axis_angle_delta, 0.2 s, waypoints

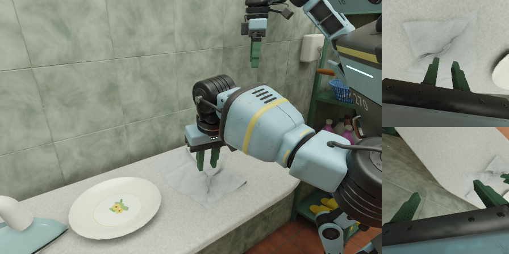R 458 -20 1172, 0 0 -100, 0 100 0, 110. L 575 250 948, 11 -22 -97, 87 50 -1, 26. Camera 504 785 1287, 18 -90 -40, -98 -19 -3

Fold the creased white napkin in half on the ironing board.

right position: 0.0 0.0 0.0
left position: -0.2 -1.6 1.1; rotation: -0.17 -0.05 -0.98 9.1
